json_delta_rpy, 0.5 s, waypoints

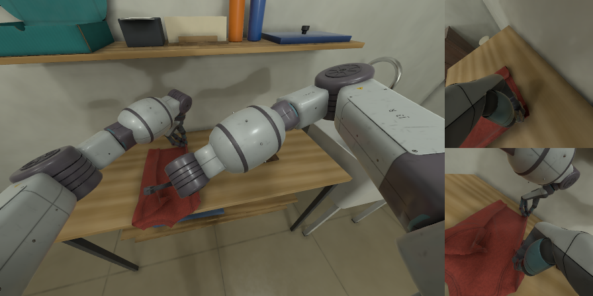R 563 13 87, 0 1 -100, 100 -6 0, 0, tips 20 51 154, 30 60 154, 5 63 155. L 884 14 54, -2 -37 -93, -7 -93 37, 0, tips 20 -51 154, 29 -62 155, 6 -64 155. Base. Camera 217 -23 593, 71 -20 -68, -27 -96 0

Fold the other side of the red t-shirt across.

{"right": {"position": {"x": 0.5, "y": 8.2, "z": 5.1}, "thumb": {"thumb_x": 4.6, "thumb_y": 29.4, "thumb_z": -12.6}, "index": {"index_x": -1.7, "index_y": -18.4, "index_z": -8.6}, "middle": {"middle_x": 1.3, "middle_y": -9.9, "middle_z": -5.0}}, "left": {"position": {"x": -0.6, "y": 1.9, "z": 0.3}, "rotation": {"roll": -1.9, "pitch": 0.5, "yaw": 0.0}, "thumb": {"thumb_x": 4.8, "thumb_y": -30.5, "thumb_z": -13.3}, "index": {"index_x": 0.0, "index_y": 19.4, "index_z": -8.3}, "middle": {"middle_x": 0.8, "middle_y": 9.9, "middle_z": -4.9}}, "base": {"forward": 0.0, "left": -0.1, "turn_left": 0.0}}
